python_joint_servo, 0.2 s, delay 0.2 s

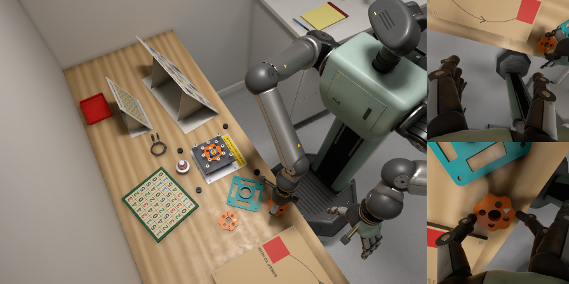R joints 111 -4 -125 96 -52 19 -8, 461 53 37, -3 -1 -100, -95 -31 3, 71, tips 0 -49 145, 23 104 128, 0 40 146, -23 103 129. L joints 151 47 -132 120 -78 36 -118, 440 283 276, 0 0 -100, 0 -100 0, 126, tips 0 76 145, 23 -74 147, 0 -74 147, -23 -74 147. Torso joints 697. Base. Camera 887 263 1222, -29 -43 -86, -80 60 -4
right.servo_j([1.946, -0.077, -2.176, 1.678, -0.905, 0.335, -0.141])
right.gripper.move(0.071)
right.move_thumb(0.000, -0.049, 0.145)
right.move_index(0.023, 0.104, 0.128)
right.move_middle(0.000, 0.040, 0.146)
right.move_ring(-0.023, 0.103, 0.129)
left.servo_j([2.631, 0.821, -2.304, 2.094, -1.355, 0.628, -2.060])
left.gripper.move(0.126)
left.move_thumb(0.000, 0.076, 0.145)
left.move_index(0.023, -0.074, 0.147)
left.move_middle(0.000, -0.074, 0.147)
left.move_ring(-0.023, -0.074, 0.147)
torso.move(0.697)
base.move(0.000, 0.000, 0.000)

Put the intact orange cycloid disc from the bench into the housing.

right.servo_j([2.024, 0.122, -2.081, 1.791, -1.034, 0.364, 0.313])
right.gripper.move(0.057)
right.move_thumb(0.000, -0.041, 0.145)
right.move_middle(0.000, 0.028, 0.145)
right.move_ring(-0.023, 0.103, 0.128)
left.servo_j([2.629, 0.822, -2.304, 2.095, -1.354, 0.626, -2.058])
torso.move(0.698)
